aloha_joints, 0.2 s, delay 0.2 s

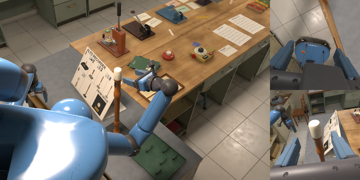R joints 59 38 114 89 -112 150, 462 -453 541, 71 61 -34, 65 -76 0, 71. L joints -16 41 68 0 -110 16, 636 54 219, 0 0 -100, 0 -100 0, 94. Torso joints 755. Base. Camera -480 -320 1409, 70 -12 -71, -10 -99 6
[-0.283, 0.720, 1.193, 0.000, -1.913, 0.282, 1.00, 1.034, 0.662, 1.987, 1.547, -1.959, 2.617, 0.75, 0.755, 0.000, 0.000, 0.000]

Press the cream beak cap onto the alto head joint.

done
